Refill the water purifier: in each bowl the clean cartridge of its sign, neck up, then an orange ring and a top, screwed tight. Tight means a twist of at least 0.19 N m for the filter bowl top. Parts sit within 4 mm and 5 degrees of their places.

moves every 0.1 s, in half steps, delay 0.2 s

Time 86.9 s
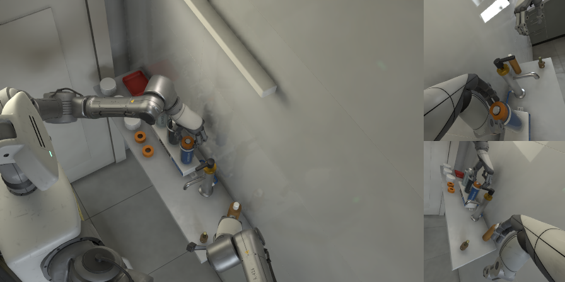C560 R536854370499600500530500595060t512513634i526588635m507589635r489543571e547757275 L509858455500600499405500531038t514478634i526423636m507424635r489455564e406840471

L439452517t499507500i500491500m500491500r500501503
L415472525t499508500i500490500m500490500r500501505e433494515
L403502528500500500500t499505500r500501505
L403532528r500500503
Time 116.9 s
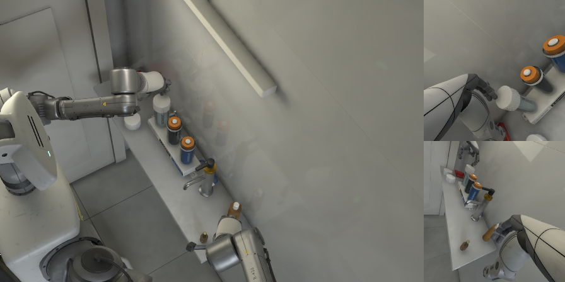C560 R536854370500600500530500595060t512513634i526588635m507589635r489543571e547757275 L479850493486595527412501452065t512491634i524412636m507407636r489457571e387843467

L504506463i503492500e513508492
L494506464
L480504467i503497500
L471502473i501502500
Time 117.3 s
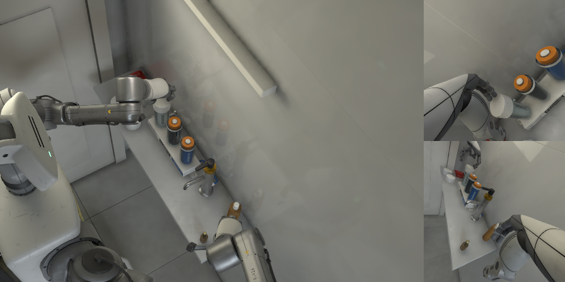C560 R536854370499600500530500595060t512513634i526588635m507589635r489543571e547757275 L481851486485595528413501451070t512491634i526402636m507407636r489457571e389845465

L463502485i501505500
L457502496i500508500
L457502513499498502500i498511500
L462504525i497511500
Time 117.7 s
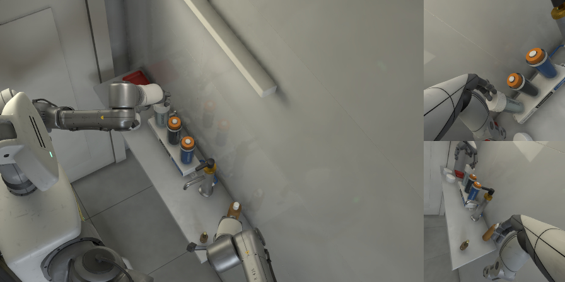C560 R536854370499600500530500595060t512513634i526588635m507589635r489543571e547757275 L475851482486595528412501452072t512491634i529399635m507407636r489457571e384846462

L473506535i498509500
L484504539
L498504542
L508504539499498502500i499503501
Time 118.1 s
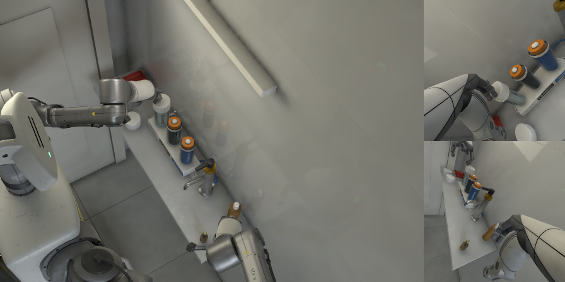C560 R536854370499600500530500595060t512513634i526588635m507589635r489543571e547757275 L470851488486595527413501451067t512491634i526409635m507407636r489457571e378844463

L520504533i499500501
L530504523i499498501
L536506513i500495501
L537504498i501492501
